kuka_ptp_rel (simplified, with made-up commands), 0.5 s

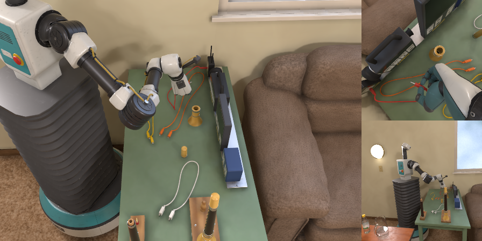R joints -23 61 120 39 -68 165, 388 -422 875, 68 36 -64, -34 -63 -70, 0, tips 19 35 106, 19 55 108, 7 45 63, -10 43 56, -22 42 51. Torso joints 380. Base. Camera -580 -967 1922, 56 33 -76, 52 -86 1

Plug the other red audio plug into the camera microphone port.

PTP_REL {A1 18.79, A2 -24.65, A3 -11.08, A4 -17.33, A5 -22.30, A6 -6.29}
GRIP(0.0)
SET_thumb({thumb_x -1.3, thumb_y -0.3, thumb_z 1.0})
SET_index({index_x 0.0, index_y -0.9, index_z -0.6})
